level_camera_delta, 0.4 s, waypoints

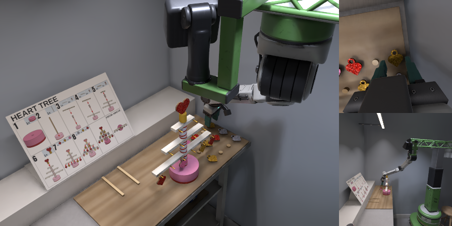R 165 907 1200, -5 98 19, 69 -11 71, 49. Base. Camera 962, -3 58 81, 100 4 0

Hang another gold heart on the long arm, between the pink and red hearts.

R498527505501500501500 B500500500
